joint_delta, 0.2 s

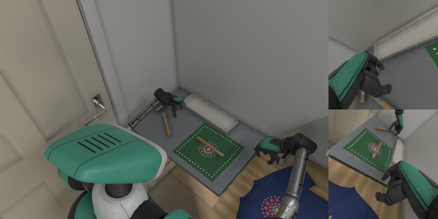R joints 80 36 -54 62 100 -86 -66, 611 -192 114, 0 3 -100, 7 100 3, 21, tips 15 22 125, 15 72 125, 6 44 74, -10 40 66, -21 39 59. L joints 41 29 -13 93 19 -83 25, 621 308 49, -1 0 -100, -97 -23 1, 28, tips 15 -17 124, 15 -77 125, 6 -43 74, -10 -41 66, -22 -39 60. Torso joints 196. Base. Camera -55 -398 1090, 44 54 -72, 70 -71 -10

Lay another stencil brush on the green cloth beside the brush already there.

R500500500500500500500501t500500500i500500500m500500500r500500500l500500500 L511487496488439474573501t500500500i500500500m500500500r500500500l500500500 B500500500
